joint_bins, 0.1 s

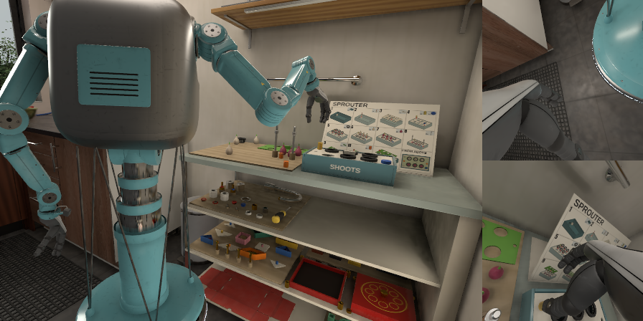R joints -25 34 73 118 33 -94 28, 188 -671 945, -1 0 -100, 38 -92 0, 59, tips 15 10 124, 24 84 125, 7 84 126. L joints -17 27 -38 58 -10 -25 49, 28 341 444, -54 17 -83, -84 -1 54, 96, tips 15 12 123, 21 -106 124, 4 -106 125. Torso joints 293. Base. Camera -840 -263 1007, 97 -10 -23, -9 -100 4

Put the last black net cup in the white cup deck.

134 132 113 132 122 123 140 162 128 128 128 128 128 128 128 128 128 128 128 128 128 128 128 128 255 128 128 128 128 128 128 128 128 128 128 128 128 128
